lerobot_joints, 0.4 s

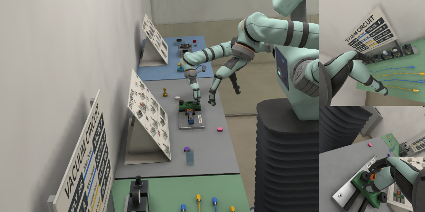R joints 41 66 -37 94 133 -89 -47, 445 -275 66, 0 0 -100, -12 99 0, 40, tips 12 13 104, 21 66 105, 5 65 105. L joints 39 132 -20 97 -97 84 -164, 399 520 442, 0 0 -100, -82 -57 0, 81, tips 13 10 103, 18 -89 104, 3 -90 105. Torso joints 241. Base. Camera 530 1565 922, 5 -90 -43, -100 -2 -7
{"right_j1.pos": 40.8, "right_j2.pos": 65.9, "right_j3.pos": -37.4, "right_j4.pos": 94.0, "right_j5.pos": 133.1, "right_j6.pos": -88.6, "right_j7.pos": -47.2, "right_grip.pos": 49, "right_thumb_x.pos": 12.1, "right_thumb_y.pos": 13.1, "right_thumb_z.pos": 104.4, "right_index_x.pos": 20.5, "right_index_y.pos": 65.7, "right_index_z.pos": 105.3, "right_middle_x.pos": 5.1, "right_middle_y.pos": 65.3, "right_middle_z.pos": 105.4, "left_j1.pos": 38.7, "left_j2.pos": 132.5, "left_j3.pos": -19.9, "left_j4.pos": 97.5, "left_j5.pos": -97.2, "left_j6.pos": 84.2, "left_j7.pos": -163.5, "left_grip.pos": 100, "left_thumb_x.pos": 12.8, "left_thumb_y.pos": 10.3, "left_thumb_z.pos": 103.3, "left_index_x.pos": 17.8, "left_index_y.pos": -89.0, "left_index_z.pos": 104.3, "left_middle_x.pos": 3.4, "left_middle_y.pos": -89.5, "left_middle_z.pos": 105.3, "t1.pos": 241.2, "forward.pos": 0.0, "left.pos": 0.0, "turn_left.pos": 0.0}

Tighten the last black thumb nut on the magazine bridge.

{"right_j1.pos": 39.5, "right_j2.pos": 67.1, "right_j3.pos": -36.9, "right_j4.pos": 96.0, "right_j5.pos": 133.1, "right_j6.pos": -87.7, "right_j7.pos": -47.1, "right_grip.pos": 49, "right_thumb_x.pos": 12.0, "right_thumb_y.pos": 13.1, "right_thumb_z.pos": 104.1, "right_index_x.pos": 20.5, "right_index_y.pos": 65.7, "right_index_z.pos": 105.3, "right_middle_x.pos": 5.2, "right_middle_y.pos": 66.0, "right_middle_z.pos": 105.4, "left_j1.pos": 38.6, "left_j2.pos": 132.4, "left_j3.pos": -19.8, "left_j4.pos": 97.5, "left_j5.pos": -97.3, "left_j6.pos": 84.2, "left_j7.pos": -163.5, "left_grip.pos": 100, "left_thumb_x.pos": 12.7, "left_thumb_y.pos": 10.3, "left_thumb_z.pos": 103.3, "left_index_x.pos": 17.8, "left_index_y.pos": -89.0, "left_index_z.pos": 104.3, "left_middle_x.pos": 3.4, "left_middle_y.pos": -89.5, "left_middle_z.pos": 105.3, "t1.pos": 241.2, "forward.pos": 0.2, "left.pos": 0.2, "turn_left.pos": 0.0}
